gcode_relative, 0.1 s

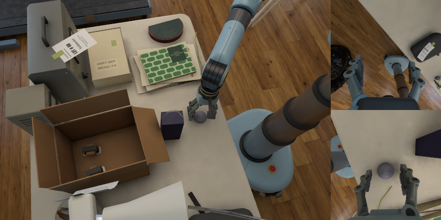R 235 -335 26, 20 9 -98, 56 -83 4, 71. L 614 241 318, 0 0 -100, 0 -100 0, 104. Camera 630 -284 891, -36 -19 -91, -53 85 3

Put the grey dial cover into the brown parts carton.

T1 G91 G1 X0.6 Y0.6 Z-4.1
